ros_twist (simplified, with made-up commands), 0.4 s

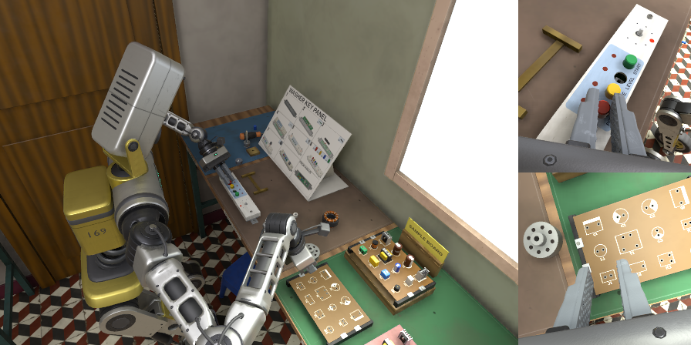R 428 -311 134, 43 0 -90, 0 -100 0, 25. L 368 194 45, 33 -71 -62, -91 -42 1, 13. Base. Camera 88 -790 932, 29 71 -64, 93 -38 0

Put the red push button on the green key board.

right_twist: {linear: {x: 0.000, y: 0.000, z: 0.000}, angular: {x: 0.00, y: 0.00, z: 0.00}}
right_gripper: {position: 0.025}
left_twist: {linear: {x: 0.000, y: 0.000, z: 0.003}, angular: {x: 0.00, y: 0.02, z: 0.00}}
left_gripper: {position: 0.028}
cmd_vel: {linear: {x: 0.000, y: 0.000}, angular: {z: 0.000}}
